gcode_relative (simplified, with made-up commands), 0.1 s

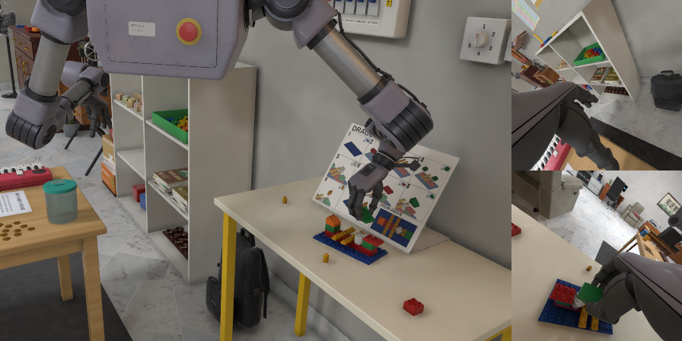R 236 -468 111, 0 -2 -100, -58 82 -2, 25, tips 14 27 124, 22 67 125, 5 67 125, -12 42 56, -28 40 51. L 487 386 219, 0 0 -100, -100 0 0, 96, tips 15 12 123, 26 -105 124, 5 -106 125, -16 -106 122, -40 -102 103. Base. Camera -952 -258 647, 94 8 -34, 10 -99 5

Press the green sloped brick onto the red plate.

T1 G91 G1 X-7.4 Y-5.3 Z-9.0 A0.0 B0.1 C3.5 S10.6
